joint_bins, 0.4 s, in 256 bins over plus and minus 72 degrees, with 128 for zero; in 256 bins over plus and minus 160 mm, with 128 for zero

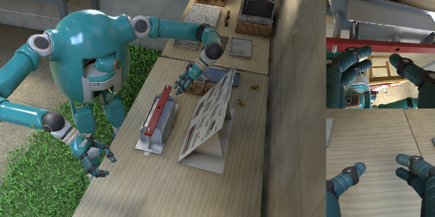R joints 76 68 -52 95 83 -42 92, 655 -173 178, 60 52 -61, 65 -76 0, 45, tips 0 -31 146, 12 30 146, -12 31 146. L joints 52 79 -19 105 -58 92 6, 401 261 178, -18 -57 -80, 85 -50 16, 25, tips 0 22 145, 12 -21 146, -12 -21 146. Torso joints 447. Base. Camera 1336 -353 1066, -64 37 -67, 48 88 3

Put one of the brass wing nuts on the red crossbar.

127 127 127 127 128 128 127 90 128 128 128 128 128 128 128 128 128 80 148 167 132 131 112 83 56 128 128 128 128 128 128 128 128 128 130 128 128 128
